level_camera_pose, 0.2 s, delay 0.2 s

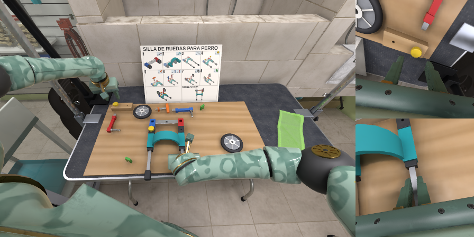R 20 570 268, -2 82 57, 100 0 3, 11. L -332 502 558, -4 97 25, -99 1 -16, 44. Base. Head 22 50. Camera 599, 0 77 64, 100 0 0
R505642317498582557600500503011 L417626389496597525401501484044 B500500500 E500500

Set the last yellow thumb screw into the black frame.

R505643317498582556600500503000 L416636390495596526401500483044 E499500
